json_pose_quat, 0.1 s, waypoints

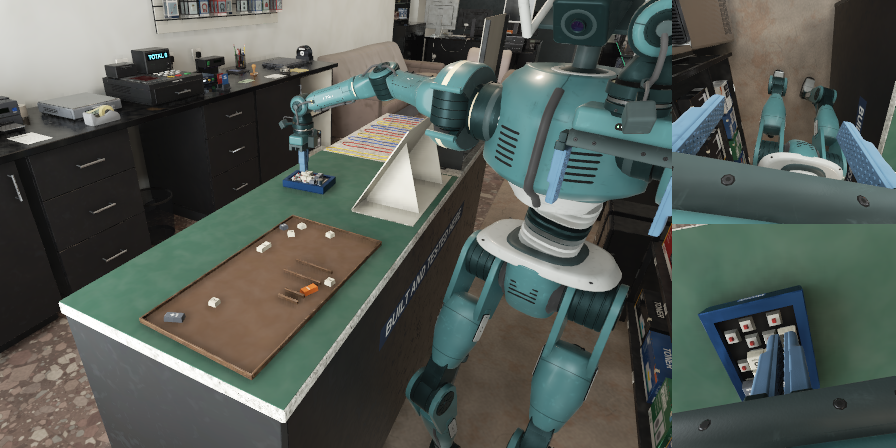R -17 -787 902, 0 0 -100, -93 -36 0, 4. L 320 147 1202, 0 0 -100, 0 -100 0, 110. Base. Camera 911 251 1440, -64 -61 -48, -70 72 2
{"right": {"position": [-0.017, -0.787, 0.902], "rotation": [0.000, -0.825, 0.566, 0.002], "gripper": 0.004}, "left": {"position": [0.320, 0.147, 1.202], "rotation": [0.001, -1.000, 0.000, 0.001], "gripper": 0.110}, "base": [0.000, 0.000, 0.000]}

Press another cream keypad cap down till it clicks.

{"right": {"position": [0.009, -0.752, 0.916], "rotation": [0.000, -0.826, 0.564, 0.002], "gripper": 0.007}, "left": {"position": [0.320, 0.148, 1.202], "rotation": [0.000, -1.000, 0.000, 0.000]}}
